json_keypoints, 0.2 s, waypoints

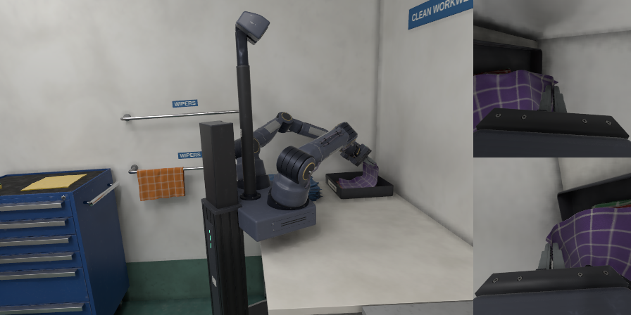R 761 72 964, 80 -20 -57, -46 41 -79, 3. L 810 188 963, 76 -28 -59, 52 -29 80, 4. Base. Camera -588 -1122 1420, 40 89 -22, 90 -43 -7
{"right": {"points": [665.6, 95.7, 1032.4, 766.7, 67.2, 973.2, 756.0, 76.8, 954.9]}, "left": {"points": [719.6, 221.8, 1033.7, 816.6, 184.3, 972.7, 804.1, 191.2, 953.3]}, "base": [0.0, 0.0, 0.000]}

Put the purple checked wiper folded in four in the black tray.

{"right": {"points": [665.3, 95.7, 1031.8, 766.3, 67.2, 972.5, 755.8, 76.7, 954.4]}, "left": {"points": [719.3, 221.9, 1033.8, 816.0, 184.6, 972.3, 804.4, 191.0, 954.2]}}
